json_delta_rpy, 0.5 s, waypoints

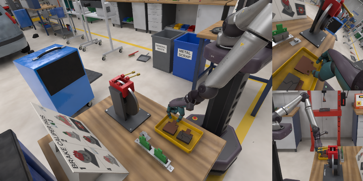R 487 18 851, 12 3 -99, 28 -96 1, 14, tips 15 26 124, 15 68 126, 6 43 74, -10 40 66, -22 39 60. Base. Camera 905 360 1450, -42 -68 -61, -81 58 -10

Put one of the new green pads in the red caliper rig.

{"arm": {"position": {"x": 88.4, "y": 4.5, "z": 72.5}, "rotation": {"roll": -0.9, "pitch": 3.8, "yaw": -3.8}, "thumb": {"thumb_x": 0.0, "thumb_y": -0.3, "thumb_z": 0.0}, "index": {"index_x": -0.2, "index_y": -0.8, "index_z": 0.0}, "middle": {"middle_x": 0.0, "middle_y": -0.2, "middle_z": -0.1}, "ring": {"ring_x": 0.0, "ring_y": -0.1, "ring_z": 0.0}, "little": {"little_x": 0.2, "little_y": -0.1, "little_z": 0.0}}, "base": {"forward": -0.2, "left": 0.0, "turn_left": 0.0}}
